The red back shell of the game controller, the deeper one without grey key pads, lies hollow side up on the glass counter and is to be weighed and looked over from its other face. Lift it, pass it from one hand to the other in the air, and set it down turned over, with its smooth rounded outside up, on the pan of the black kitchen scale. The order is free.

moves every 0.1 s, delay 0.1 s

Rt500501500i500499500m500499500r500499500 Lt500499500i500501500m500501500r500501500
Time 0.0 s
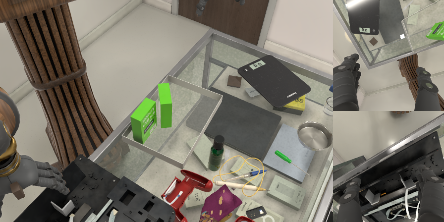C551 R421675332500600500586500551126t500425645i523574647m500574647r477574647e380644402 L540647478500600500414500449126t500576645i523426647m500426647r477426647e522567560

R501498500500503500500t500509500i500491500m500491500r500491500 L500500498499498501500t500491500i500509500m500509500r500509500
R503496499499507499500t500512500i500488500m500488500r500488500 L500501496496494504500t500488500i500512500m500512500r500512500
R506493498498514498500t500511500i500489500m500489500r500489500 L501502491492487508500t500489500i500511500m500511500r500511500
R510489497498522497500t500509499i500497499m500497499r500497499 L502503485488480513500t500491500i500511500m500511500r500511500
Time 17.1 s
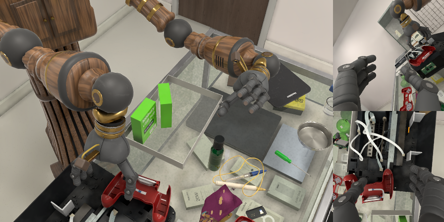C551 R464668337484594468409498542100t500440645i523558647m500558647r477558647e410632409 L539650377447479418439577520057t500539645i523463647m500464646r477463646e509679483

hold
L498498500
hold
hold
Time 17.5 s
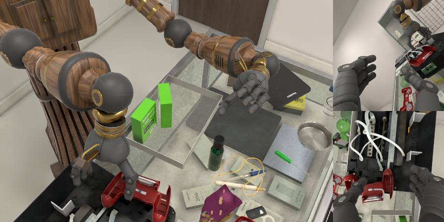C551 R464668337484594468409498542100t500440645i523558647m500558647r477558647e410632409 L539650377447479418439577520057t500539645i523463647m500464646r477463646e509679483

L500500501
hold
R500501500t500509500i500493499m500493499r500493499
R500504500500499500500t500513500i500489499m500489499r500489499
R501508500499499500500i500489500m500489500r500489500
R501514500499499501500i500487500m500487500r500487500
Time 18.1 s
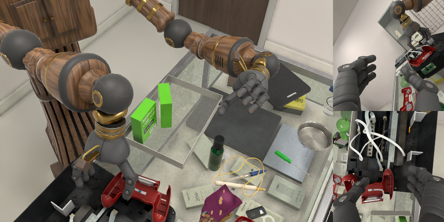C551 R465669336484593468409498541085t500448645i523550646m500550646r477550646e410633409 L539650377447479418439577520057t500539645i523463647m500464646r477463646e509679483

R501518499498499501500t500505500i500487500m500487500r500487500
R501521499t500504500i500488500m500488500r500488500
R501519500498499500500t500506500i500488500m500488500r500488500
R500514500t500508500i500488500m500488500r500488500
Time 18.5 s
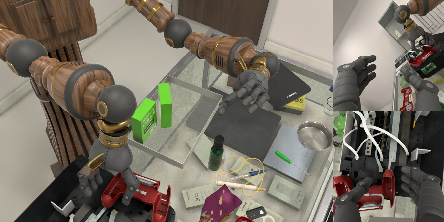C551 R465677336484593466408498540065t500454645i523536646m500536646r477536646e411641410 L539650377447479418439577520057t500539645i523463647m500464646r477463646e509679483

R500510500t500509500i500488500m500488500r500488500
R500505499t500512500i500488500m500488500r500488500
R499502500t500512500i500495500m500495500r500495500
Rt500512500i500495500m500495500r500495500
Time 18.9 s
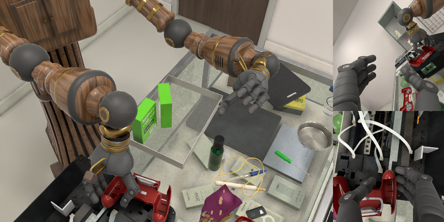C551 R465681336484592465408499539042t500464645i523523647m500523647r477523647e411645411 L539650377447479418439577520057t500539645i523463647m500464646r477463646e509679483

Rt500512500i500496500m500496500r500496500
Ri500499500m500499500r500499500
Rt500503499i500497499m500497499r500497499
Rt500505498i500496499m500495499r500495499
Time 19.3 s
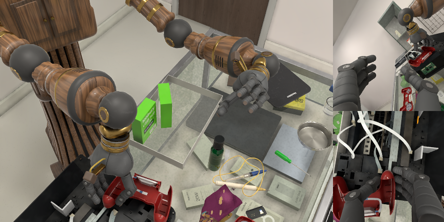C551 R465681336484592465408499539029t500474645i523519646m500521647r477521647e411646411 L539650377447479418439577520057t500539645i523463647m500464646r477463646e509679483

Rt500508497i500494499m500492498r500492498
R500498501m500493498 Lt500508500i500491500m500491500r500491500
R500495501t500510497i500496499m500493498r500493498 L500499499t500517500i500483500m500483500r500483500
R500490503500499500500m500492498r500493498 Lt500520500i500480500m500480500r500480500
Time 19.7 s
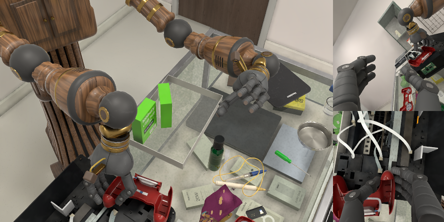C551 R465681336484592465408499539027t500474645i523514645m500519646r477519647e411646411 L539650377447479418439577520064t500541645i523460647m500460647r477460647e509679483

R501485505 L499499499
R505483507502498497500i500499500 L499499500
R512483508505497492500
R520487510508494488500
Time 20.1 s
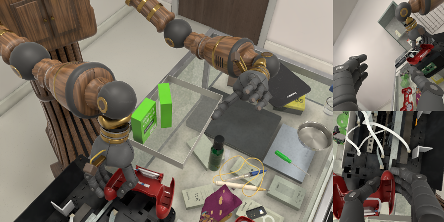C551 R468674339490594468407502536027t500475645i523512645m500519647r477519646e411643411 L539650377447479418439577520098t500558645i523443647m500443647r477443647e509679483

R527491513511492483500
R531493516513491480500
R533494519514490478500
R534494521514489476500
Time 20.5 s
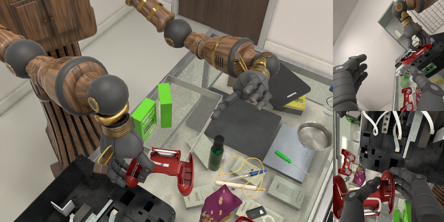C551 R480671345515597483406520528027t500475645i523512645m500519647r477519646e410641409 L539650377447479418439577520098t500559645i523443647m500443647r477442647e509679483

R533495522513489475500
R533495524513490475500 L500500500499500500500
R534495525512490475500 L500500499498499500500
R532495525511492477500 L499499498496498501500
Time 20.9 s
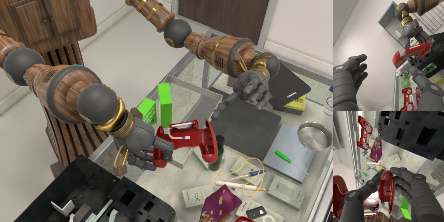C551 R495669355550586506415548520027t500475645i523512645m500519647r477519646e408646408 L539650377447478418439577519099t500559645i523443647m500443647r477442647e509679483

R528495523510493479500 L499499497495497501500
R521495518507495483500 L500499496495496501500
R513497512505497488500 L500499496496497501500
R507499507503498493500 L500499497497498501500
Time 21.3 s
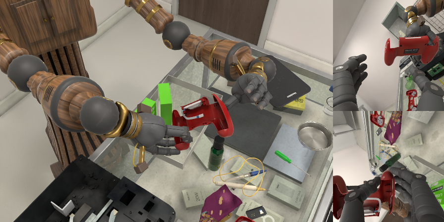C551 R507667364570568521429567520027t500475644i523512645m500519647r477519646e408653409 L539650375452472417437577511099t500559645i523443647m500443647r477442647e508681483

hold
R500500501500500499500
hold
hold
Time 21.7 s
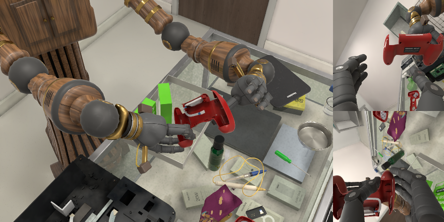C551 R508666365573564523432570520027t500475644i523512645m500519647r477519646e407655409 L539650374453470417437577508099t500559645i523443647m500443647r477442647e507681482

hold
L498499498t500494500i500504500m500504500r500504500
L496497495t500486500i500512500m500512500r500512500
L494495490500501500500t500487500i500512500m500512500r500512500
L492494485i500512500m500512500r500512500
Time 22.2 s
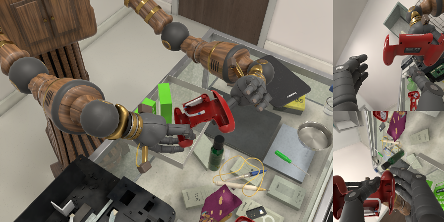C551 R508666366573564523432570520027t500475644i523512645m500519647r477519646e407655409 L539649373453470417437577508090t500554645i523446647m500446647r477446647e507681482

L489493482501502500500i500512500m500512500r500512500
L489493482t500497500i500512500m500512500r500512500
L491494485500501500500t500495500i500512500m500512500r500512500
L493495490500501500500t500493500i500512500m500512500r500512500
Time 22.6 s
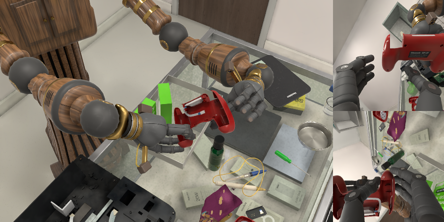C551 R508666365573564523432570520027t500475644i523512645m500519647r477519646e407655409 L534646366451471418437577511067t500546645i523461647m500461647r477461647e505676475

L495496494t500491500i500512500m500512500r500512500
L498498497t500489500i500512500m500512500r500512500
Lt500488500i500511500m500511500r500511500
L500499500t500488500i500505500m500505500r500505500
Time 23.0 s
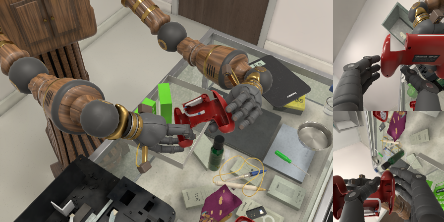C551 R508666365573564523432570520027t500475644i523512645m500519647r477519646e407655409 L532645363450471419437577511045t500538645i523475647m500475647r477475647e504674472

Lt500487500i500500499m500501500r500504500
Lt500493500i500502500m500501500r500501500
Lt500499499i500504499m500503499r500502499
Lt500497498i500507499m500506499r500503499
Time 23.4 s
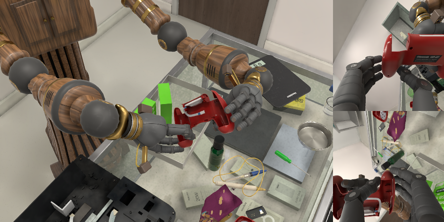C551 R508667365573564523432570520027t500475644i523512645m500519647r477519647e407655409 L533645362450471419437577511030t500526645i523478647m500479647r477481646e504674472

Rt500507498m500494498r500494498 Lt500494497i500508498m500508498r500505499
R499498500t500502500m500498500r500498500 Lt500493497m500507498r500504499
R498497500t500499500i500501500m500501500r500501500 Lt500491497i500509498m500508498r500505499
R497496499t500498500i500502500m500502500r500502500
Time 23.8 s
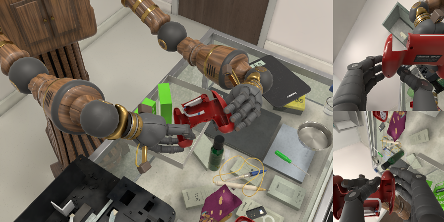C551 R508666365573564523432570520028t500474645i523512645m500520647r477520647e407655409 L533645362450470419437577511027t500526644i523480647m500480647r477485645e504674472

R495495499t500497500i500504500m500503500r500503500 L499501502
R491490497t500495500i500505500m500503500r500504500 L500502506501501497500
R486486495t500488500i500519501m500514499r500514499 L503505512503502494500
R481482494t500488500i500520501m500516499r500517498 L506509523505502490500
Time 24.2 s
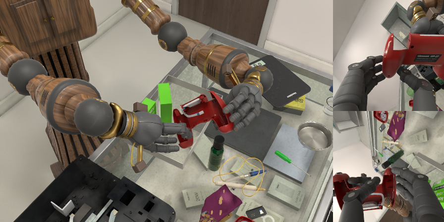C551 R504662364573564523432570520039t500469645i523519646m500526647r477526647e406656408 L533647365448474419440579514027t500526644i523481647m500481647r477488645e505674474

R478482495t500492500i500517501m500512499r500512499 L508513533506503485500
R480483495m500505500r500505500 L512517540508503480500
R483485495 L515518542509502476500
R488489497i500502500 L518519541509500473500
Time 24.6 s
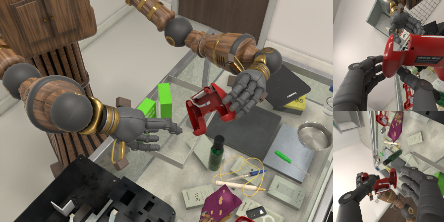C551 R496656362573564523432570520058t500462645i523535647m500537647r477538646e404657406 L537653379442495419460589523027t500526644i523481647m500481647r477488645e510676482

R492493498 L520518539508500471500
L522518536508500470500
L524517534508500470500
L524517534507500470500
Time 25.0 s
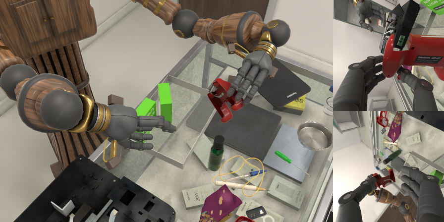C551 R494654361573564523432570520058t500462645i523537646m500537647r477537647e402657404 L547662395448530420501594535027t500526644i523481647m500481647r477488645e516677493

R500499501 L524517533507500471500
L525517532508501471500
L526518532509501471500
L526519532509501471500
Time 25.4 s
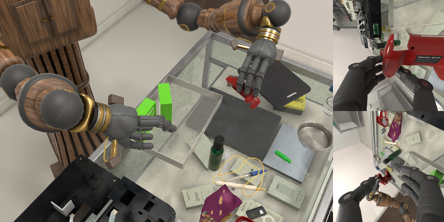C551 R494653361573564523432570520058t500462645i523537646m500537647r477537647e402657404 L560672412471561426546576546027t500526644i523481647m500481647r477488645e521677506

L526521532509502471500
L527522532510503472500
L528524532511502473500
L528526531511502474500
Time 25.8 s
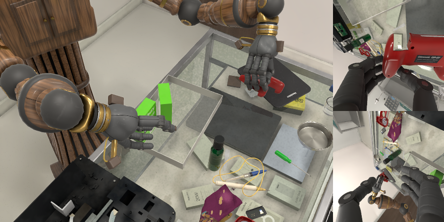C551 R494653361573564523432570520058t500462645i523537646m500537647r477537647e402657404 L571681424495576436571548552027t500526644i523481647m500481647r477488645e522678514

L528526530511503475500
L525524528511503478500
L521520525510503482500
L514514518507502487500
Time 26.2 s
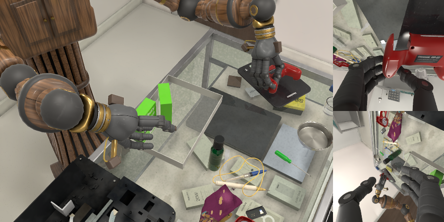C551 R494653361573564523432570520058t500462645i523537646m500537647r477537647e402657404 L583692437522583448584511553027t500526644i523481647m500481647r477488645e521681525

L509508511505501492500t500492498i500508497m500508498
L504504505
L501501501501500499500
hold
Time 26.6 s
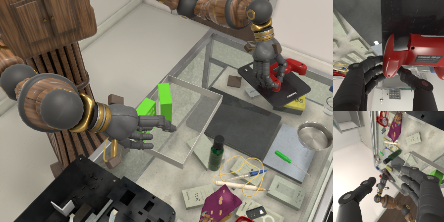C551 R494653361573564523432570520058t500462645i523537646m500537647r477537647e402657404 L587696442529583453585499552027t500526644i523481647m500481647r477488645e521682530

hold
L499499500
hold
R499499500
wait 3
L500502500
L500505499500499501500
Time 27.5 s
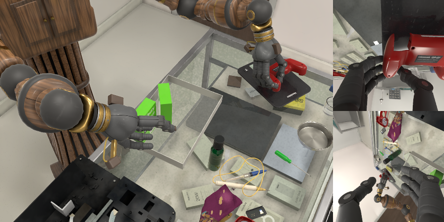C551 R494653361573564523432570520058t500462645i523537646m500537647r477537647e402657404 L587696441529583453585499552027t500526644i523481647m500481647r477488645e520682529

L501510499
L502512499500499501500
L501512499500499501500
L500510500500499501500
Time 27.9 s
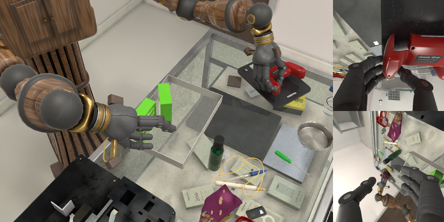C551 R494653361573564523432570520058t500462645i523537646m500537647r477537647e402657404 L587700441529584454585500553027t500526644i523481647m500481647r477488645e520684529

L500507500
L500504500
hold
hold
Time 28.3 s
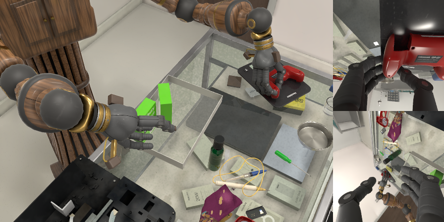C551 R494653361573564523432570520058t500462645i523537646m500537647r477537647e402657404 L588704441528584454584501554027t500526644i523481647m500481647r477488645e519685528

hold
L499498501t500496499i500504499m500504499
L499497501t500499500i500501500m500501500
L499495501t500501500i500498500m500498500r500498500
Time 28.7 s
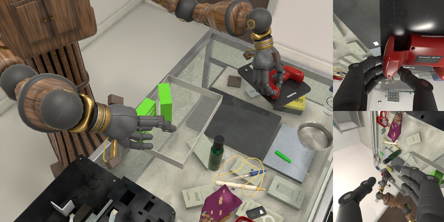C551 R494653361573564523432570520058t500462645i523537646m500537647r477537647e402657404 L587704441528584454584501554027t500526644i523481647m500481647r477488645e519685529

L499492502t500502500i500497500m500497500r500497500
L499485504t500504500i500496500m500496500r500495501
L499477507t500508500i500489500m500489500r500487501
L498471509t500516500i500482499m500482499r500477501
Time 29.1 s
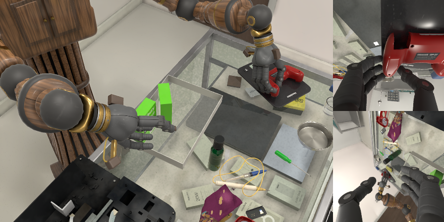C551 R494653361573564523432570520058t500462645i523537646m500537647r477537647e402657404 L587699442528584454584501554034t500529645i523478647m500478647r477485645e521682530

L497470509t500520500i500478499m500478499r500474501
L497471509t500514500r500479500
L497475508t500507500i500491500
L498482505r500494500
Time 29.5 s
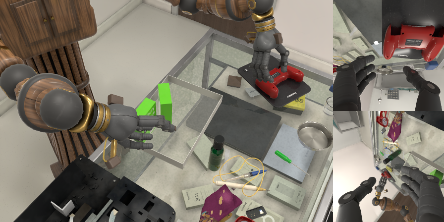C551 R494653361573564523432570520058t500462645i523537646m500537647r477537647e402657404 L586687445528584454584501554069t500545645i523458647m500458647r477461647e523678532

L499489503
L500495502
L500498501
hold
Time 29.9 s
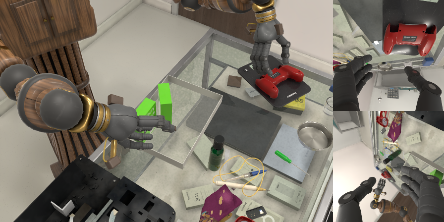C551 R494653361573564523432570520058t500462645i523537646m500537647r477537647e402657404 L586682447528584454584501554074t500547645i523455647m500455646r477455647e524675533

hold
hold
hold
hold
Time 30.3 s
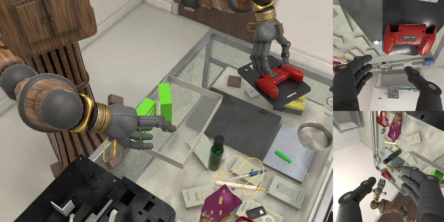C551 R494653361573564523432570520058t500462645i523537646m500537647r477537647e402657404 L586682447528584454584501554074t500547645i523455647m500455646r477455647e524675533

hold
hold
hold
hold
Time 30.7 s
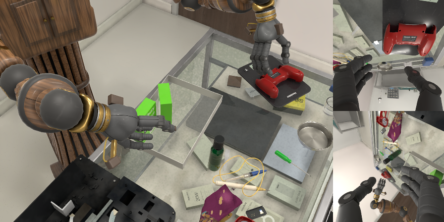C551 R494653361573564523432570520058t500462645i523537646m500537647r477537647e402657404 L586682447528584454584501554074t500547645i523455647m500455646r477455647e524675533

done
